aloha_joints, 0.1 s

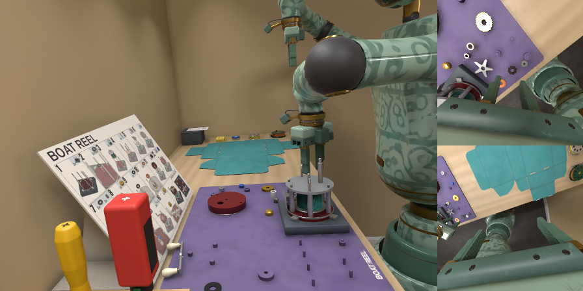R joints 143 52 -97 112 -104 133 -166, 391 -238 371, 0 0 -100, 0 -100 0, 110. L joints 104 35 -104 130 113 -95 72, 363 118 83, 0 1 -100, -77 -63 0, 38. Torso joints 266. Base. Camera 446 907 358, 21 -95 -24, -98 -19 -10
[1.809, 0.617, -1.823, 2.262, 1.967, -1.659, 1.265, 0.35, 2.504, 0.911, -1.685, 1.953, -1.814, 2.323, -2.898, 1.00, 0.266, 0.000, 0.000, 0.000]

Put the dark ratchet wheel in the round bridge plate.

[1.729, 0.596, -1.847, 2.236, 1.852, -1.617, 1.289, 0.35, 2.503, 0.912, -1.685, 1.954, -1.814, 2.322, -2.898, 1.00, 0.266, 0.000, 0.000, 0.000]
